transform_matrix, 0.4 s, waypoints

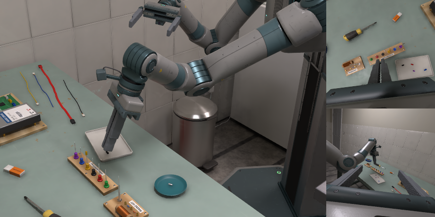R 555 -43 263, 38 92 -7, 92 -37 12, 128. L 708 440 110, 36 12 -93, 31 -95 0, 5. Camera 668 1454 828, -9 -85 -51, -99 10 1
right matrix: -0.080 0.921 0.380 0.555 0.109 -0.371 0.922 -0.043 0.991 0.115 -0.071 0.263; gripper: 0.128
left matrix: 0.880 0.310 0.361 0.708 0.286 -0.951 0.119 0.440 0.380 -0.002 -0.925 0.110; gripper: 0.005

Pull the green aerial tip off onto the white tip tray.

right matrix: -0.081 0.921 0.380 0.555 0.110 -0.371 0.922 -0.043 0.991 0.116 -0.071 0.263
left matrix: 0.915 0.175 0.364 0.693 0.162 -0.985 0.065 0.336 0.370 0.000 -0.929 0.093; gripper: 0.000
